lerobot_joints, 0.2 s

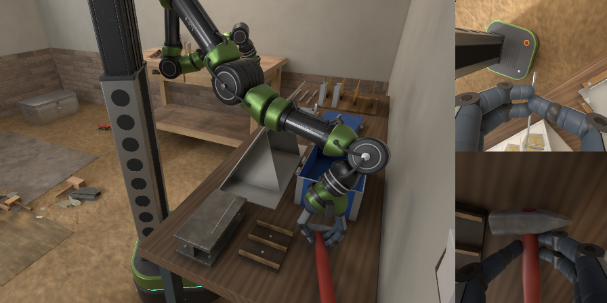R joints 45 37 44 -24 -111 -35, 433 -636 39, 2 -6 -100, 98 -20 3, 14, tips 0 -17 145, 12 14 146, -12 14 146. L joints -18 -13 134 -13 -96 -155, 355 143 169, -20 -4 -98, 96 20 -21, 0, tips 0 5 127, 12 -5 131, -12 -5 130. Torso joints 741. Base. Camera 185 -1091 551, 6 87 -50, 100 -8 -2
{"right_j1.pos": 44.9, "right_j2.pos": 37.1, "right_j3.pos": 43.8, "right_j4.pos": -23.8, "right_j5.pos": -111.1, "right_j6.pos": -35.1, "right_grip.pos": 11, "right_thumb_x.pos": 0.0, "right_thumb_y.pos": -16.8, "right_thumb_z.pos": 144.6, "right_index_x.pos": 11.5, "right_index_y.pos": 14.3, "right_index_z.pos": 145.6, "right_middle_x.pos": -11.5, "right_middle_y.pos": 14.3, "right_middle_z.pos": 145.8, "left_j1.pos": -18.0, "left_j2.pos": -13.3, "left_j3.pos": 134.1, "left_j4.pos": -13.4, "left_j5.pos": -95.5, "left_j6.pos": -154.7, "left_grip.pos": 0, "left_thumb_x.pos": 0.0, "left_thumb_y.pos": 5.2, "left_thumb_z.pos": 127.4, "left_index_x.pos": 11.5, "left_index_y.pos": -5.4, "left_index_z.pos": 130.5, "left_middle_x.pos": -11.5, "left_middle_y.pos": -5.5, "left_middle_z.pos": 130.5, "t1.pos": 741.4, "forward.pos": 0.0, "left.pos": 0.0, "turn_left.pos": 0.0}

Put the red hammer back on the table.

{"right_j1.pos": 44.4, "right_j2.pos": 38.9, "right_j3.pos": 37.1, "right_j4.pos": -23.0, "right_j5.pos": -107.4, "right_j6.pos": -32.8, "right_grip.pos": 0, "right_thumb_x.pos": 0.0, "right_thumb_y.pos": 9.6, "right_thumb_z.pos": 131.6, "right_index_x.pos": 11.5, "right_index_y.pos": -10.1, "right_index_z.pos": 133.2, "right_middle_x.pos": -11.5, "right_middle_y.pos": -7.9, "right_middle_z.pos": 135.1, "left_j1.pos": -17.9, "left_j2.pos": -13.1, "left_j3.pos": 133.9, "left_j4.pos": -13.4, "left_j5.pos": -95.7, "left_j6.pos": -154.8, "left_grip.pos": 0, "left_thumb_x.pos": 0.0, "left_thumb_y.pos": -10.8, "left_thumb_z.pos": 114.4, "left_index_x.pos": 11.5, "left_index_y.pos": 9.3, "left_index_z.pos": 121.1, "left_middle_x.pos": -11.5, "left_middle_y.pos": 8.2, "left_middle_z.pos": 121.0, "t1.pos": 740.9, "forward.pos": 0.0, "left.pos": 0.0, "turn_left.pos": 0.0}
